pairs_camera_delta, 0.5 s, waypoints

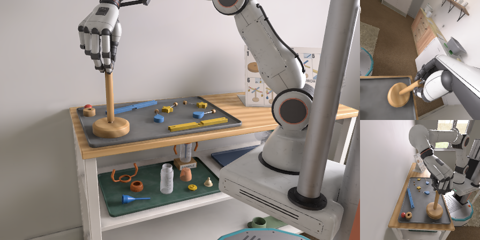R -233 -174 956, -6 93 37, -19 35 -92, 16, tips 21 48 176, 34 86 178, 9 83 177, -14 57 93, -30 56 84. Camera 431, 4 -93 -36

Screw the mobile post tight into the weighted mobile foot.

position x=+3 y=+4 z=+1 rotation rx=-2.1 ry=+35.1 rz=+12.9 grip=-16 thumb thumb_x=+3 thumb_y=+14 thumb_z=-5 index index_x=-2 index_y=-8 index_z=-3 middle middle_x=+0 middle_y=-6 middle_z=-2 ring ring_x=+0 ring_y=+0 ring_z=-8 little little_x=+1 little_y=+1 little_z=-7
